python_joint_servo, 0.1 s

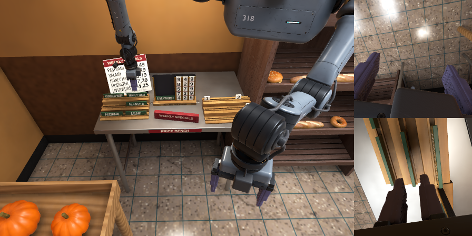R joints -35 98 -72 97 18 0 -19, -24 -622 167, 0 0 -100, -93 -36 0, 22. L joints 38 -16 -19 75 -1 -115 26, 568 -3 392, 0 0 -100, 0 -100 0, 94. Torso joints 669. Base. Camera 852 -40 857, -69 -26 -68, -34 94 -2
right.servo_j([-0.616, 1.718, -1.262, 1.695, 0.314, 0.000, -0.326])
right.gripper.move(0.022)
left.servo_j([0.656, -0.283, -0.337, 1.304, -0.018, -2.010, 0.453])
left.gripper.move(0.094)
torso.move(0.669)
base.move(0.000, 0.000, 0.000)

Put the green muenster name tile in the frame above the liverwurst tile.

right.servo_j([-0.569, 1.583, -1.182, 1.531, 0.185, 0.050, -0.366])
